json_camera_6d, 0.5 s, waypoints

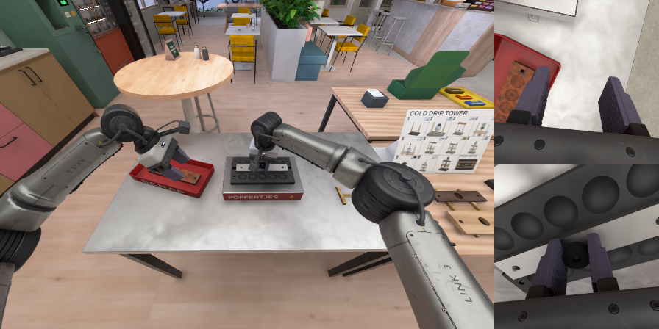R 58 1 627, 0 66 75, -98 -16 14, 25. L -196 9 481, 45 58 67, 1 75 -66, 54. Base. Head 0 49. Camera 589, 0 -66 -75
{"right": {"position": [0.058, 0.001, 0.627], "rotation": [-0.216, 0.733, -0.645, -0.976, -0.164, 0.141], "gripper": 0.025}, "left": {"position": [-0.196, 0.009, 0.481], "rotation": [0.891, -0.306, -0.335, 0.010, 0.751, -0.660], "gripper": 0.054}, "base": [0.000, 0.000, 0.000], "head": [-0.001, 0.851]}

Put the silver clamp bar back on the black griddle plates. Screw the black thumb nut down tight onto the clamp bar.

{"right": {"position": [0.058, 0.001, 0.627], "rotation": [-0.966, 0.194, -0.172, -0.259, -0.727, 0.635], "gripper": 0.000}, "left": {"position": [-0.196, 0.009, 0.481], "rotation": [0.894, -0.308, -0.325, 0.019, 0.751, -0.660], "gripper": 0.054}, "base": [0.000, 0.001, 0.000], "head": [-0.010, 0.848]}
